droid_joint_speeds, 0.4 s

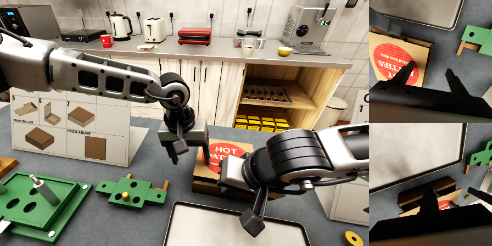R joints 98 41 -108 133 -115 62 -77, 357 -68 61, 30 27 -92, 4 95 30, 0. L joints 105 22 -113 98 -74 60 -116, 432 22 67, 1 -20 -98, 10 98 -20, 80. Torso joints 401. Base. Camera 126 9 428, 79 8 -61, 10 -99 0

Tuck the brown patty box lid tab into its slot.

[0.00, 0.00, 0.00, 0.00, 0.00, 0.00, 0.00, 1.00, 0.00, 0.00, 0.00, 0.00, 0.00, 0.00, 0.00, 0.27, 0.000, 0.000, 0.000, 0.000]
